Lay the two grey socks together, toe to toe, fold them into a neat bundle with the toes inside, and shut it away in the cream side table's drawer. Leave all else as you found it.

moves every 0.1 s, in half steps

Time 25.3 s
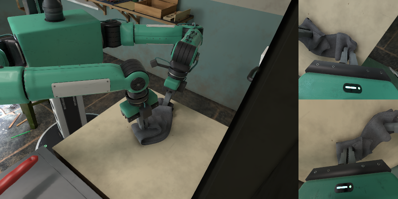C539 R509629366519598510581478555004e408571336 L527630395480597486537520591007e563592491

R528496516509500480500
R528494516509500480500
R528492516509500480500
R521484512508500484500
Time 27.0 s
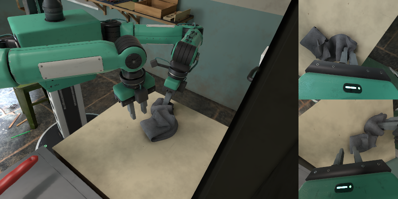C539 R503613364513599507582485556030e405563338 L527630395480597486537520591007e563592491

hold
R511512504500504500492
R524528511502510501481e528508512
R534540516503514499500
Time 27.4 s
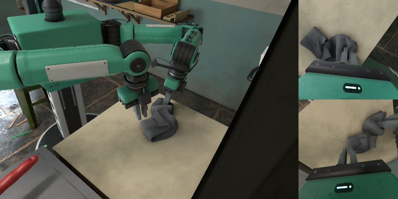C539 R506617365513599507584485552011e408563339 L527630395480597486537520591007e563592491

R537540515503516499496
R531536513503516499500
R522530510501512498500
R513524507501506498500
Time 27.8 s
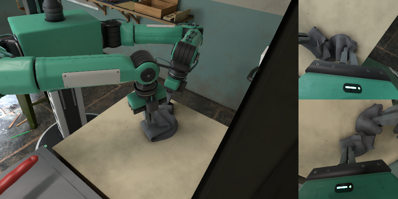C539 R513624367514599507589484543004e414567341 L528630395480597486537520591007e563592491

R505520504
R499518502
R497518501
R498518499
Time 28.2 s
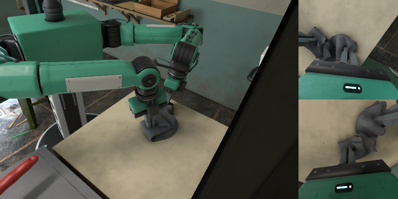C539 R514629368515599507589484543004e415569341 L527630395480597486537520591007e563592491

R498518499
hold
R497504501
hold
hold
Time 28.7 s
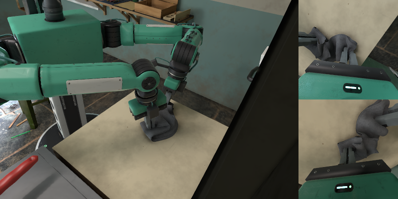C539 R514630368515599507589484543004e415570341 L527630395480597486537520591007e563592491

L512496508
L528494516
L539492522
L541494523
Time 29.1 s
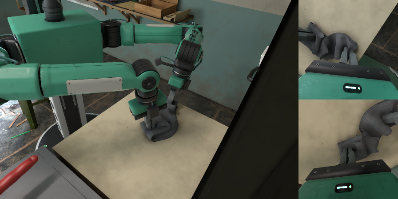C539 R514630368515599507589484543004e415570341 L532629398480597486537520591007e563593494

L543498524
R497504501499500502500 L541500523
R503504503498500506500 L537502522
R511502506495500509515 L530502517500500500500
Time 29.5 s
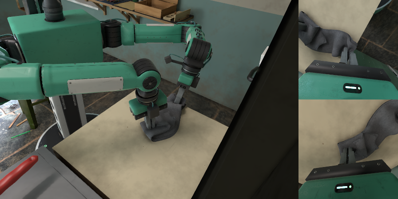C539 R514630368513599507589486543004e417570342 L541629402480597486537520591007e563594500

R514502509495500509500 L518502510
R514502509495500509529
R512502508497500508500
R510504508498500506514 L496496499
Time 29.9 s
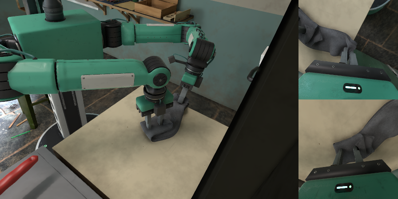C539 R517630369507600503590493543033e423569347 L544630404480597486537521591007e563594502

R514502509499500504500
R514502509497500503515
R514502509
R512502508499500502515
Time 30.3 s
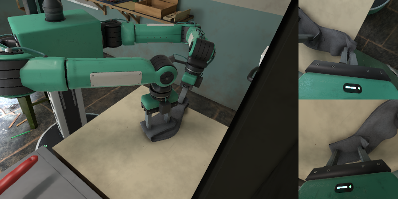C539 R520630371504600501590496543061e427569350 L544629404480597486537520591007e563594502

R514502509
R512502508500500500514
R509502505500500500500
R501498503
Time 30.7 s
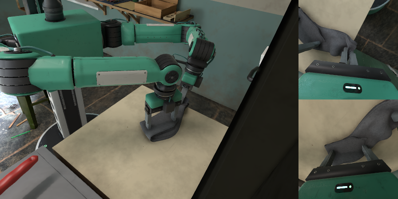C539 R523630372502600501590497543090e430570353 L544629404480597486537520591007e563594502

R499480502
R496456501
R479436493
R459430483
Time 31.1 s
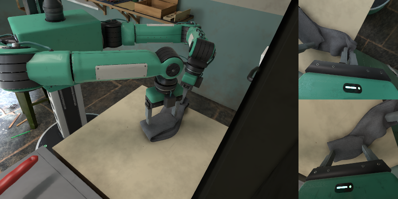C539 R522623372503600501590497543090e429567353 L544630404480597486537520591007e563594502

R447434475e455462478
R449446478
R469466487
hold
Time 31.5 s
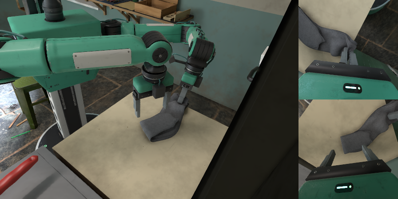C539 R513612368503600502590496543090e420560349 L544629404480597486537520591007e563594502

R497498501
hold
hold
R481490476500516500500 L494478494502504494500
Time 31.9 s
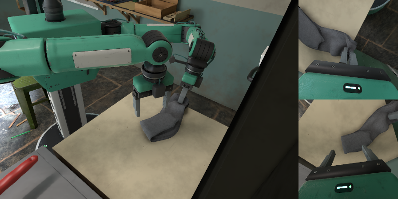C539 R513612368503600502590497543090e420560349 L544629404480597486537520591007e563594502

R467480450500532500500 L490458486504508489500
R453470428500546500500 L483442475508512484500e498464444
R446466419500554500500 L480436467509514480500e495454430
R441466414500556500500 L478438460512516479500
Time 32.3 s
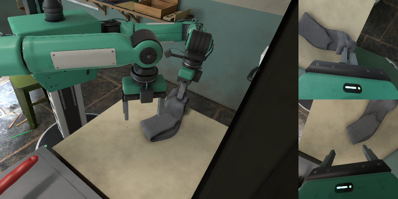C539 R505607354503600501599497514090e411557344 L542619399489599492545512588007e563587492

R440468413499556502504 L476448453514516479500
R443474414501556503500 L473458446515516482500e478452405
R446478417500556500505e456488487 L470464441515518482500e471436409
R444484419500556500500e456490487 L466470441515518482500e462422415
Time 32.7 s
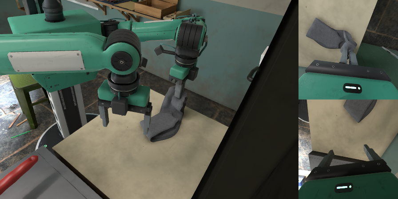C539 R494602336502600500596498474099e399554340 L537610388503600503556496583007e559576474

R442484418499556502505 L461476442515518482500e453420418
R441486415499556502500 L454486444517518483500e443424414
R443490414499556502505 L452498445519518481500e436432412
R446490417500554500500 L448508450519520481500e429436413
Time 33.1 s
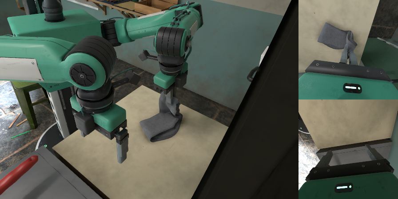C539 R482599318501600500578500437109e390552337 L528607376517598515565478573007e547560456

R449488427500548500500 L446514455521520482500e428452415
R462490446499536502500 L448524460521520482500e426466416
R476494466499524502500 L453536464521520482500e429484418
R488498485 L461548471520518486500e444508425
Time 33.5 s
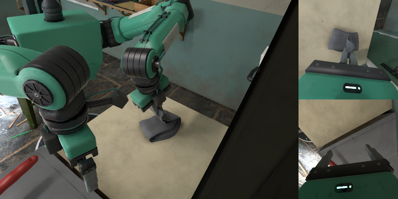C539 R474598306500600501557500418109e386552335 L518613367532591526570459558007e532552440

R495496496498504499500 L468556476517514489500e458526434
L476552485513510492500e471530450
L484540490508506494500e479524463
L491522495505504498500
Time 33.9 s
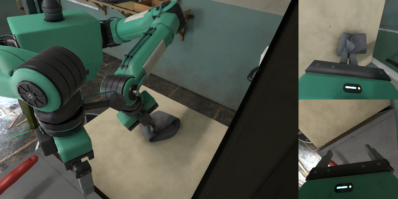C539 R473598305500600500556500417109e385552335 L513623363540586533571448548007e525556429

L492506497501502498528
L491498497
L486496493497500501500
L481486489492500510500
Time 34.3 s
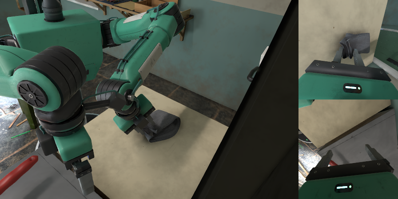C539 R473598305500600500556500417109e385552335 L511624361541585533571448547035e523557427

L477474486485500518500
R501498503 L479458486478500526500
L479448488473500533500
L487440493471500534500
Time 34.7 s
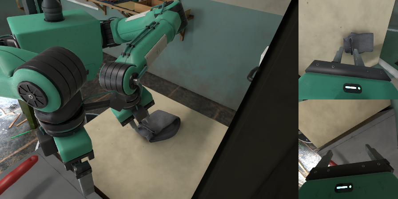C539 R473598305500600500556500417109e385552335 L506617358525595520579468553035e528556433

L494440498471500534500e543494553
L499442502474500531500
L501448503478500526500
L499470502488500517500
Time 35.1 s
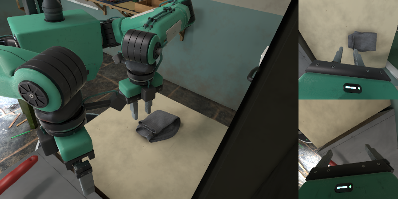C539 R473598305500600500556500417109e385552335 L505605357503600502583496556035e537555443

L499488502
hold
hold
hold
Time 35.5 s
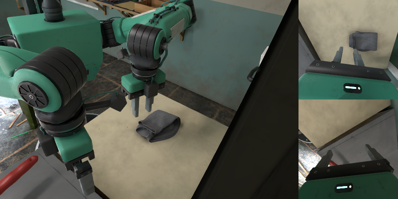C539 R473598305500600500556500417109e385552335 L505604357500600500583500556035e538555445

hold
R499498504 L499500502
hold
L499500502
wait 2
B496499503
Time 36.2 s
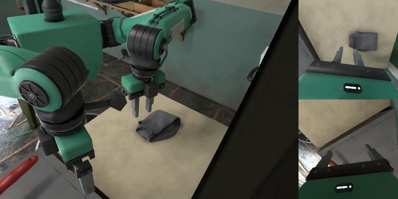C539 R473598305500600500556500417109e385552335 L505604357500600500583500556035e538555445

B486497514
R498496506 B470494530
B456491544
L496492511 B447489553
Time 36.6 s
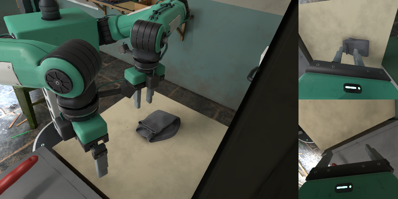C539 R478598318500600500562500422109e387552342 L506605372500600501578500562035e531555462

B443488557
R501502498 B445488556
B452489549
B463492538
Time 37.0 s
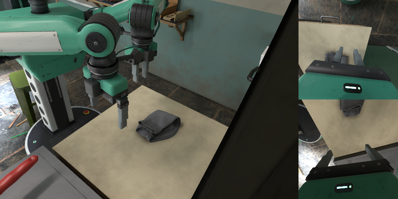C539 R483597348500600500574500432109e391552356 L502604405500600500568500574035e513555497

B477495524
hold
hold
hold
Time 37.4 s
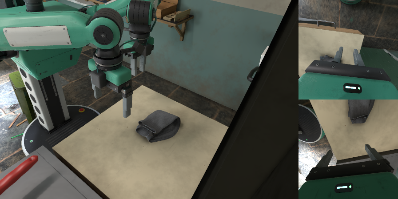C539 R484598354500600500576500436109e391552359 L501604413500600500564500576035e508555505

hold
hold
hold
hold
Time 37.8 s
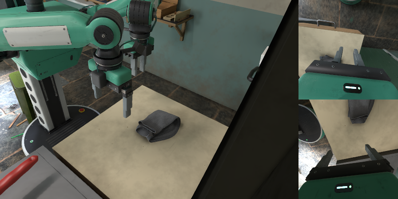C539 R484597355500600500577500436109e391552359 L500604413500600500564500576035e508555506

hold
hold
hold
R507498507 L476500500500510493500
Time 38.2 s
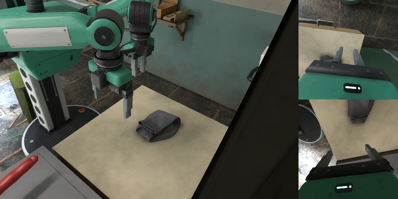C539 R484598354500600500576500436109e391552359 L501604413500600500564500576035e508555506

R517500510500502500500 L450504494502522487500
R527502514500504500500 L423506487502536480500
R532502518500504500500 L406508485501544474500
R539502521500506500500 L394508484502548472500e462470453
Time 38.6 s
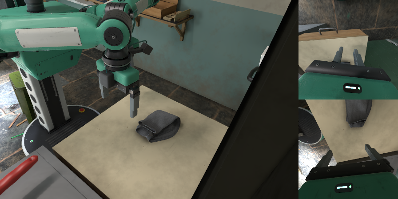C539 R489598357500600500575500434109e397553362 L487606411514599500580489559035e504552500

R546504525500506500500 L394510484504548471500e455468446
R552510527498508499500 L397512483504550471500e452472444
R555514526498508499500 L402516482504550471500
R553518525500508500500 L419526482504550471500
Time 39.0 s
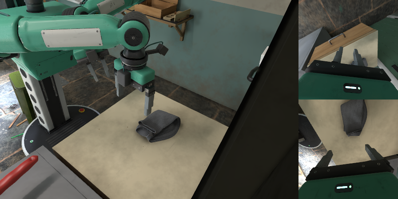C539 R500600361500600500571500430109e408556369 L465609407534594494591469528035e494545489

R552522527500508500500 L437542482502550472500
R549528525498508499500 L460562484502550472500
R547534524498508499500 L476580485502550472500e482516460
R539538521500508500500 L493594485504550471500e488524462
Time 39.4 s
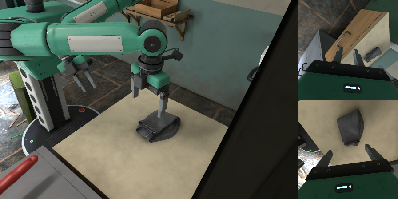C539 R511606366500600500567500426109e419561377 L456621403548586481586450494035e488546480

R533538519501506498500 L508602486502550470497e495532465
R527536514500504497500 L512604486501548471500e500540466
R519532511498504499500 L512598486501546474500e499540467
R513526509500504500500 L508578489502536480500e497534473
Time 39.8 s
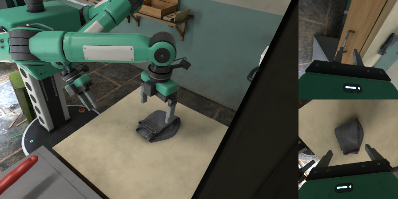C539 R517614369500600500564500423109e425567382 L458643400555575464567434465032e486553473

R510518507 L505556493502526484500
R504508505500502500500 L504528498501514491500
hold
hold
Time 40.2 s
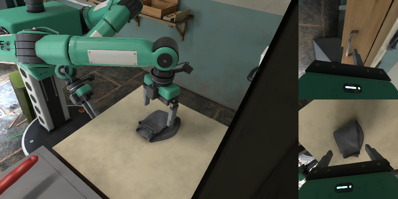C539 R519617369500600500563500422109e426569384 L459650399556572458557430457032e486556470

hold
hold
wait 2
L500496500
hold
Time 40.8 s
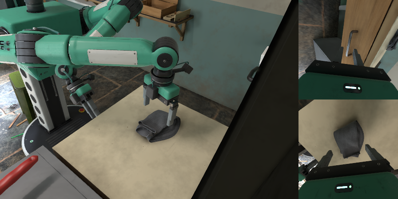C539 R519617369500600500563500422109e426569384 L459650398556572458557430457032e486556470

hold
hold
R511508498500490500500 L507514493
R523520495500484500500 L517528483
R521538498500488500500 L521530481
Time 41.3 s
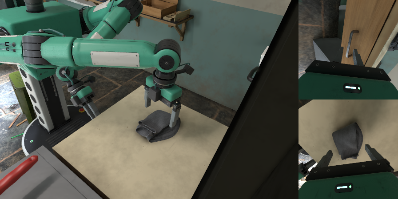C539 R521619369500600500567500426109e431573388 L461653397556572458557430457032e486558469

R507546500 L516524487
R497546500498498499500 L513518489
R494542501 L510516490
R496534502 L513516492
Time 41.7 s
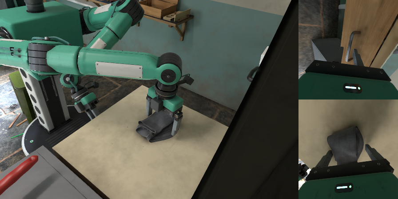C539 R523629368500600500569500428109e431577387 L464658394556572458557431457032e487562468

R499524502 L513514492
R498516503 L512514494
R496512502 L509512494
R496508502 L505506496
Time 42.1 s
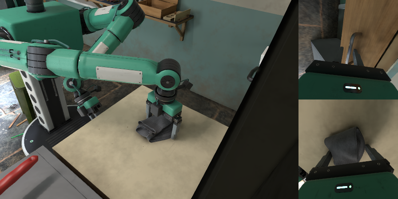C539 R523633368501600500569499428109e430579385 L467661392556572458557431457032e488565467

R496508502
L500500500
R496508502502500501490 L500500500500500500468e498498499
R496508502502500501490
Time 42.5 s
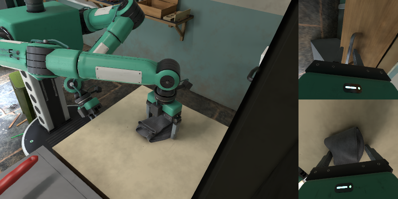C539 R523633368501600499569499428099e430579385 L467661392556572458557431457022e488565467

R496508502500500503490
R496508502500500503490
R495508504500500503490
R495508504502500501490
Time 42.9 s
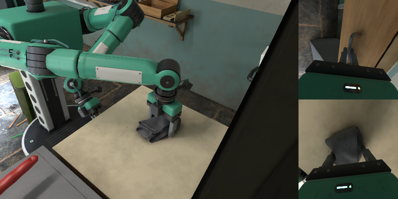C539 R523633368501600499569498428079e430579385 L467661391556572458557430457010e488565467

R494508505503500502490
R495508504502500504490
R495508504500500503490
R494508505500500503490
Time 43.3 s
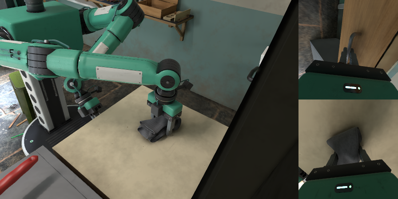C539 R523633368501600499569498427060e430579385 L467661391556572458557430457010e488565467

R494508505503500502490
R495508504503500502490
R495508504500498503490
R494508505500498503490
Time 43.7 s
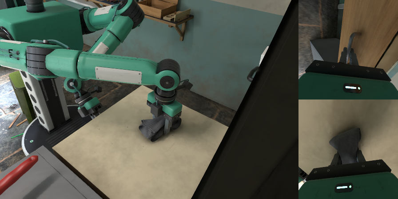C539 R523633368501600499569499427041e430579385 L467661391556572458557430457010e488565467

R494508505500500503490
R495508504503500502490
R497508505502500504490
R497508505500500503490
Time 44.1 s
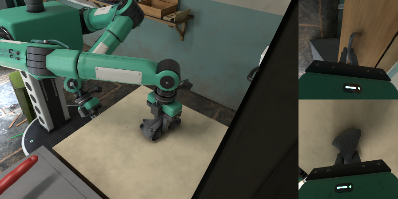C539 R523633368501600500569499428024e431579386 L467661391556572458557430457010e488565467

R495508507502500501490
R495510504502500501500
R495506504 L495502504
R495496504500498503500 L490502507
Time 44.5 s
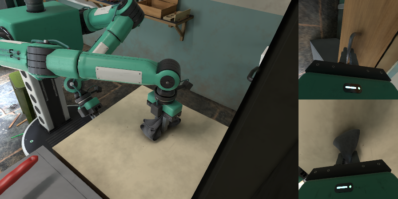C539 R523633368501600500569499427020e431579385 L467661391556572458557430457010e488565467

R495482504 L482502514
R494460505500496500500 L469502522
R488442504 L459502530
R470438504500494500500 L449502537
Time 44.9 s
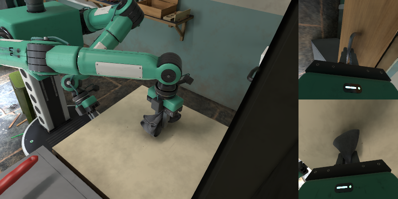C539 R522626368500600500571500429019e430576386 L463661394556571458557430457010e487564466

R453444504500492500500 L443502543e485498487
R436462504500492500500e438448439 L438502547e480496483
R425480506500494500500 L434502549e477498481
R421494508502494501500 L434502549
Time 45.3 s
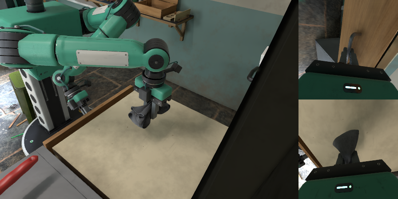C539 R511618369500600499574499433019e417564374 L452661403556571458557430458010e483563463

R421498508502494501500 L434502549
R422500506502494501500 L434502549
R422498506500494500500 L434504549
R422498506500494500500 L436504548e493536478
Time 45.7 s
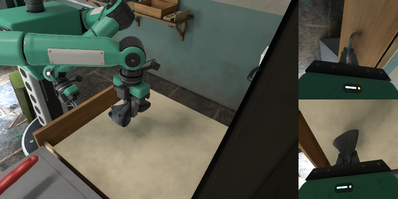C539 R494618370500600500577500436019e401559362 L440661412556571458557430458010e477564459

R427496507500494500500 L439504545e496544478
R435498505 L448504539
R444498507500496503500 L454504534
R457500506 L464504526
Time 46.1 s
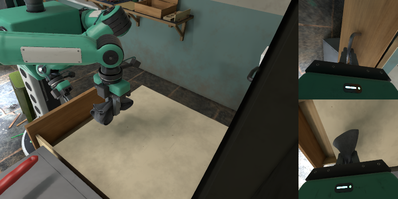C539 R481618371500600500579500439019e389557355 L430661419556571458557430458010e475570454

R470498504 L475504519
R484498501500498500500 L485504511
hold
R499498504
